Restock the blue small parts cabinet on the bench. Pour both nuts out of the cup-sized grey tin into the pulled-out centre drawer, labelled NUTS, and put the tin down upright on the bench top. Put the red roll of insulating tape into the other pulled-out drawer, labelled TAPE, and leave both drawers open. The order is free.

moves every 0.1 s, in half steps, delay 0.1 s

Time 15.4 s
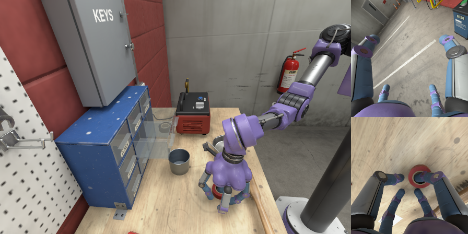C532 R528638337491600497597508478042t500469679i532500679m500531679r469500679 L746491202495550413400499505196t500610679i610500679m500390679r390500679

R498504500508502494500t500504498i495500498m500495498r505500498
Rt500501500i498500500m500499500r501500500
Ri499500500
Rt500504501i496500501m500496501r504500501
R500500500t500504500i497500500m500498500r503500500
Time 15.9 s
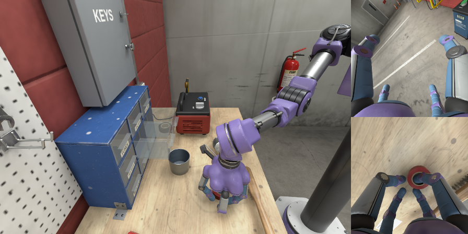C532 R528638337495600502597506477034t500473679i528500679m500526678r473500678 L745490203495550413400499505196t500610679i610500679m500390679r390500679

Rt500505498i493500497m500494498r506500497
Rt500509496i486500494m500488494r513500494
Rt500512494i482500491m500483491r517500491
hold
Ri485499492m503489494r507500496
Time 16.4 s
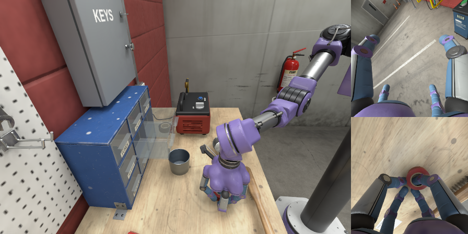C532 R528638337494600501597506477019t500480677i521501677m498519676r485500674 L746491202495550413400499505196t500610679i610500679m500390679r390500679

Ri485498493m506491496r502500500
Ri485497492
Rm507491496r501500500
hold
hold
